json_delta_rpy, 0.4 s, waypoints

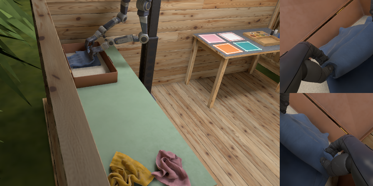R 503 -105 89, 29 12 -95, 91 26 31, 0, tips 22 48 120, 21 65 127, 5 58 126, -12 46 119, -28 52 109. L 503 80 90, 30 -10 -95, -94 15 -31, 0, tips 23 -45 121, 21 -62 127, 6 -56 126, -13 -48 122, -27 -51 109. Base. Camera 923 2134 1165, -34 -74 -58, -93 36 9

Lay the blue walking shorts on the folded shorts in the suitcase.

{"right": {"position": {"x": -16.1, "y": -0.4, "z": -15.1}, "rotation": {"roll": -0.4, "pitch": 5.6, "yaw": 0.0}, "thumb": {"thumb_x": -1.0, "thumb_y": 30.1, "thumb_z": -19.3}, "index": {"index_x": -1.0, "index_y": -33.0, "index_z": -14.9}, "middle": {"middle_x": -0.2, "middle_y": -15.3, "middle_z": -8.1}, "ring": {"ring_x": 0.1, "ring_y": -0.5, "ring_z": -0.3}, "little": {"little_x": 0.1, "little_y": 0.0, "little_z": 0.0}}, "left": {"position": {"x": -16.9, "y": -1.0, "z": -15.4}, "rotation": {"roll": -0.3, "pitch": 5.9, "yaw": 0.0}, "thumb": {"thumb_x": -0.8, "thumb_y": -34.5, "thumb_z": -22.3}, "index": {"index_x": -2.3, "index_y": 33.7, "index_z": -16.0}, "middle": {"middle_x": -1.1, "middle_y": 14.9, "middle_z": -8.2}, "ring": {"ring_x": 0.1, "ring_y": 0.3, "ring_z": -0.1}, "little": {"little_x": 0.1, "little_y": 0.0, "little_z": 0.0}}, "base": {"forward": -0.1, "left": -0.1, "turn_left": 0.0}}
